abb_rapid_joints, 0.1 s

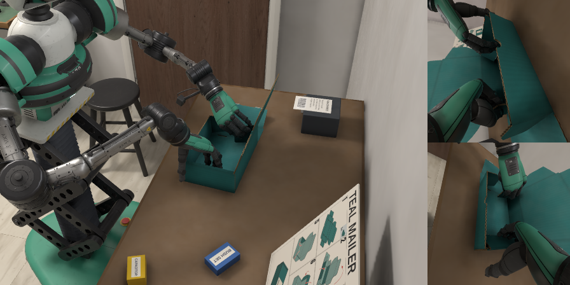R joints 63 41 -59 106 61 -72 -5, 513 -88 51, 5 -19 -98, 54 83 -13, 77, tips 15 3 126, 21 92 126, 4 100 125, -12 100 121, -28 96 107. L joints 40 41 -43 111 32 -54 -28, 576 122 40, 60 24 -77, -40 92 -2, 0, tips 11 -39 123, 22 -50 125, 4 -52 124, -13 -53 121, -27 -49 109. Torso joints 226. Base. Camera 870 -900 861, -27 73 -63, 94 33 -2
T_ROB_R: MoveAbsJ [63.3,41.3,-59.1,105.8,60.6,-72.3,-4.9], vmax, fine, tool0;
T_ROB_R: g_MoveTo 77.4;
T_ROB_R: Set_thumb [15.3,3.4,126.3];
T_ROB_R: Set_index [21.2,92.0,126.3];
T_ROB_R: Set_middle [4.1,99.6,125.2];
T_ROB_R: Set_ring [-12.0,100.4,121.3];
T_ROB_R: Set_little [-28.1,96.3,106.5];
T_ROB_L: MoveAbsJ [40.4,40.8,-43.0,110.5,31.9,-54.1,-28.4], vmax, fine, tool0;
T_ROB_L: g_MoveTo 0.0;
T_ROB_L: Set_thumb [10.9,-38.8,123.0];
T_ROB_L: Set_index [21.6,-49.6,125.4];
T_ROB_L: Set_middle [4.5,-51.6,124.2];
T_ROB_L: Set_ring [-12.8,-53.3,120.6];
T_ROB_L: Set_little [-27.4,-49.3,109.3];
Set_torso [226.4];
Set_base [0.0,0.0,0.0];

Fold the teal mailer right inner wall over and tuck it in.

T_ROB_R: MoveAbsJ [63.2,40.9,-57.9,101.3,67.6,-70.7,-15.1], vmax, fine, tool0;
T_ROB_R: g_MoveTo 78.7;
T_ROB_R: Set_thumb [15.2,1.9,126.1];
T_ROB_R: Set_index [21.3,91.8,126.4];
T_ROB_R: Set_middle [4.1,98.9,125.2];
T_ROB_R: Set_ring [-12.3,99.1,121.6];
T_ROB_R: Set_little [-28.1,94.4,107.5];
T_ROB_L: MoveAbsJ [40.2,40.4,-43.7,108.8,32.4,-53.7,-28.9], vmax, fine, tool0;
T_ROB_L: g_MoveTo 0.3;
T_ROB_L: Set_thumb [19.5,-70.8,106.8];
T_ROB_L: Set_index [19.2,-30.9,115.9];
T_ROB_L: Set_middle [4.9,-42.8,119.7];
T_ROB_L: Set_ring [-12.3,-50.6,119.7];
T_ROB_L: Set_little [-27.1,-50.0,109.3];
